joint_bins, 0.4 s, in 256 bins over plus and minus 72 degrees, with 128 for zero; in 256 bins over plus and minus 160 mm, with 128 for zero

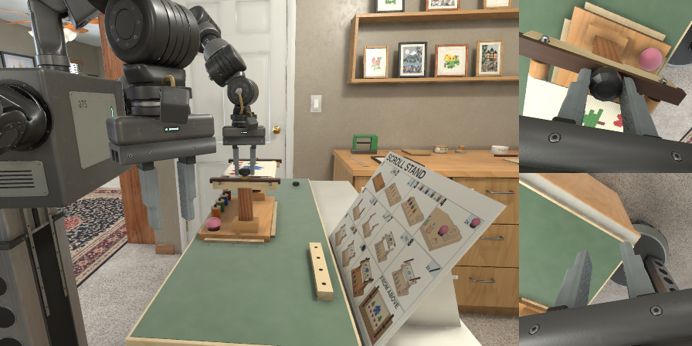R joints 145 56 -130 125 -81 28 25, 400 -400 264, 0 0 -100, -81 -59 0, 31. L joints 131 -3 -130 100 -42 35 -78, 492 27 216, -1 0 -100, -100 1 1, 31. Torso joints 713. Base. Camera 493 -740 399, 5 97 -24, 100 -5 -1

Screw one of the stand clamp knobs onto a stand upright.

128 128 128 128 128 128 128 72 127 128 129 127 126 128 45 0 127 128 128 128
